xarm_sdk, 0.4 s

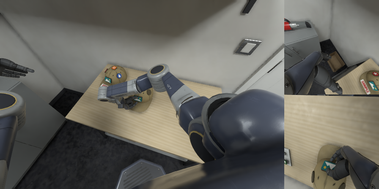R 493 -198 68, 16 -94 -29, -25 25 -94, 13, tips 15 27 124, 15 67 125, 6 43 73, -10 41 63, -21 39 58. L 759 270 315, 7 -64 -77, -79 -51 35, 96, tips 15 12 123, 21 -106 124, 4 -106 125, -13 -107 122, -28 -104 102. Base. Head -28 53. Camera 101 -34 695, 53 -28 -80, -47 -88 0
right.set_servo_cartesian([493.0, -198.3, 67.9, -107.3, -11.2, -167.0])
right.set_gripper_position(116)
right.move_thumb(14.9, 27.1, 124.0)
right.move_index(15.4, 67.5, 125.0)
right.move_middle(6.5, 43.1, 72.6)
right.move_ring(-9.6, 40.7, 63.1)
right.move_little(-21.2, 38.8, 57.8)
left.set_servo_cartesian([758.8, 269.6, 315.2, 155.4, -32.3, -43.3])
left.set_gripper_position(850)
left.move_thumb(15.0, 12.0, 123.1)
left.move_index(21.1, -105.7, 124.2)
left.move_middle(4.0, -106.2, 125.3)
left.move_ring(-12.5, -106.9, 121.5)
left.move_little(-28.1, -104.4, 102.2)
base.move(0.0, 0.0, 0.0)
head.move(-27.9, 52.8)

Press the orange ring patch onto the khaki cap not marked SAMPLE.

right.set_servo_cartesian([458.6, -172.5, 88.8, -111.2, -12.2, -164.6])
right.set_gripper_position(162)
right.move_thumb(15.0, 24.0, 124.2)
right.move_index(15.3, 69.5, 125.0)
right.move_middle(6.4, 43.7, 74.5)
right.move_ring(-9.6, 40.6, 65.4)
right.move_little(-21.1, 39.1, 59.5)
left.set_servo_cartesian([758.8, 270.5, 314.9, 155.4, -32.2, -43.3])
base.move(0.1, 0.1, 0.0)
head.move(-27.8, 52.7)
